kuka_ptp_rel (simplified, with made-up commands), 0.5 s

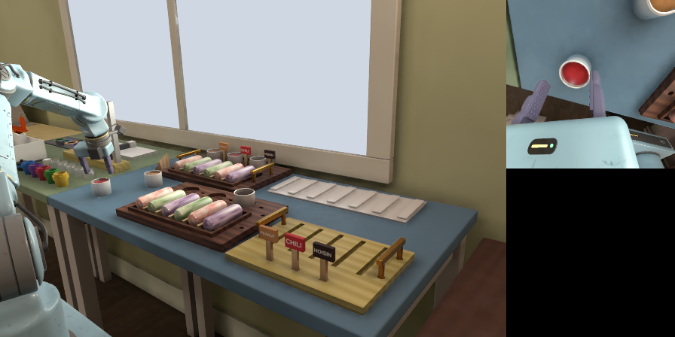R joints -73 53 -48 77 27 61 153, 512 475 77, 23 13 -96, 50 -87 1, 66. Torso joints 486. Base. Camera -89 -628 415, 72 63 -29, 65 -76 -5

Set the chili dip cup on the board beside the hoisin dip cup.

PTP_REL {A1 0.00, A2 0.89, A3 0.60, A4 0.81, A5 1.43, A6 -1.81, A7 -0.01}
